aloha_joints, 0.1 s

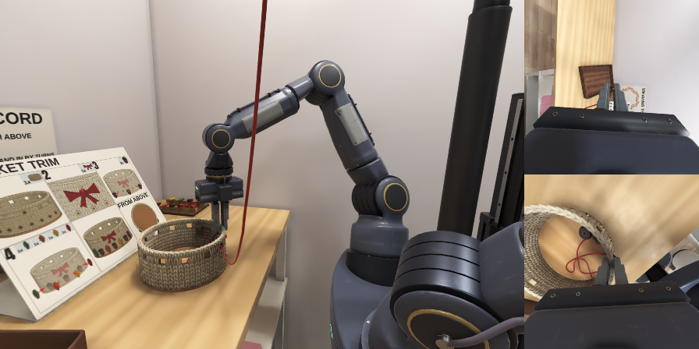R joints -27 33 -4 93 -18 64 -100, 458 -67 87, 0 0 -100, -73 -68 0, 10. L joints -20 -38 17 91 -56 94 -74, 221 365 485, 72 45 -53, 61 -4 79, 7. Torso joints 402. Base. Camera 213 520 347, 22 -95 -20, -97 -23 1
[-0.357, -0.659, 0.290, 1.593, -0.977, 1.643, -1.295, 0.06, -0.470, 0.575, -0.063, 1.621, -0.320, 1.116, -1.742, 0.09, 0.402, 0.000, 0.000, 0.000]

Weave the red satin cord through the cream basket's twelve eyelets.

[-0.311, -0.555, 0.266, 1.678, -0.953, 1.597, -1.159, 0.00, -0.381, 0.591, -0.002, 1.569, -0.360, 1.144, -2.045, 0.00, 0.402, 0.000, 0.000, 0.000]
